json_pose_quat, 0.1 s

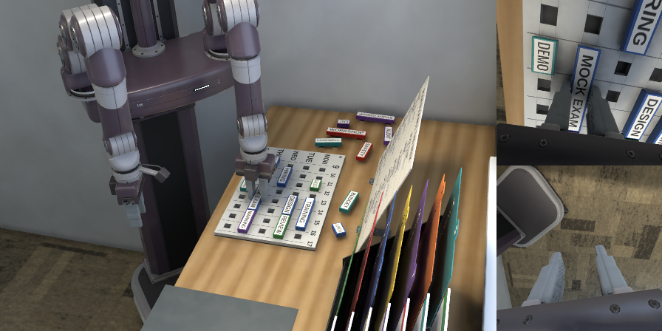R 317 -188 77, 0 0 -100, 90 -43 0, 42. L 319 133 16, 0 0 -100, 67 75 0, 24. Base. Camera 1584 -374 1106, -75 29 -59, 41 91 -8
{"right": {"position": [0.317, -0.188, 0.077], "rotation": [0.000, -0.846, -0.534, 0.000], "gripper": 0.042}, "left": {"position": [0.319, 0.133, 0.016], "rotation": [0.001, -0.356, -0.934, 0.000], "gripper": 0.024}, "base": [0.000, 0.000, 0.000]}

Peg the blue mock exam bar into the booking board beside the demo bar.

{"right": {"position": [0.317, -0.189, 0.077]}, "left": {"position": [0.319, 0.132, 0.016], "rotation": [0.002, -0.356, -0.934, 0.000], "gripper": 0.035}}
